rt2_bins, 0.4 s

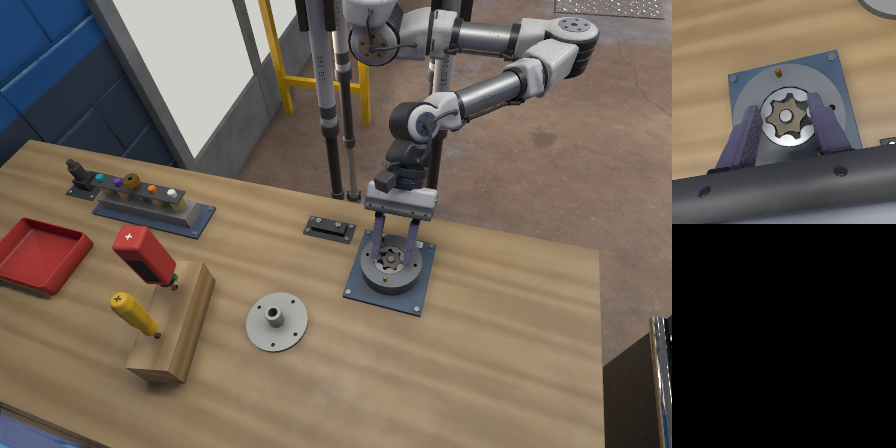R 685 61 57, 66 -11 -74, -17 -99 0, 44. Base. Camera 1073 79 681, -57 -16 -80, -14 99 -10

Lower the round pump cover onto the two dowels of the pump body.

0 137 116 144 131 143 147 130 128 128 128
